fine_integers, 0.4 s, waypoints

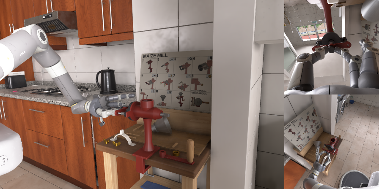R 598 30 169, 16 -99 3, 97 16 18, 16, tips 0 -21 175, 30 94 177, 0 18 177, -30 94 176. Base. Camera 10 -628 389, 73 66 -18, 66 -75 -4
59777,3036,16944,11598,11339,-9671,1633,0,-2118,17464,3034,9420,17665,0,1846,17716,-3034,9449,17614,0,0,0

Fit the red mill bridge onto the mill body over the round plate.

59864,2226,16971,11501,11304,-9678,143,0,699,16112,3034,9412,17671,0,-2460,15221,-3034,9417,17628,2,0,-4
